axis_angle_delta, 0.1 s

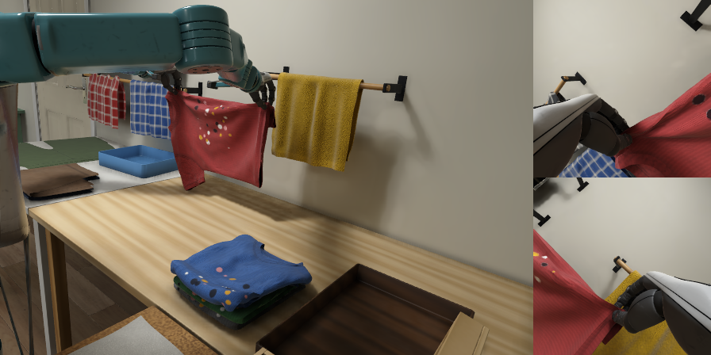R 740 -197 361, 60 14 -79, 77 18 61, 0, tips 16 43 122, 21 56 125, 4 56 124. L 736 213 361, 60 13 -79, -77 -17 -61, 0, tips 15 -41 123, 21 -55 124, 5 -55 124. Base. Camera -101 -885 462, 76 59 -28, 63 -77 8

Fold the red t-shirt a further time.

right position: 0.5 -0.4 -0.9; rotation: -0.08 -0.83 -0.55 0.1; thumb: 0.1 1.1 -0.5; index: -0.1 -1.0 -0.4; middle: 0.0 -0.1 -0.1
left position: 0.5 -0.3 -0.9; rotation: -0.13 -0.99 0.04 0.1; thumb: 0.2 -1.2 -0.4; index: -0.1 1.0 -0.4; middle: 0.0 0.4 -0.2
base: 0.0 0.0 0.0
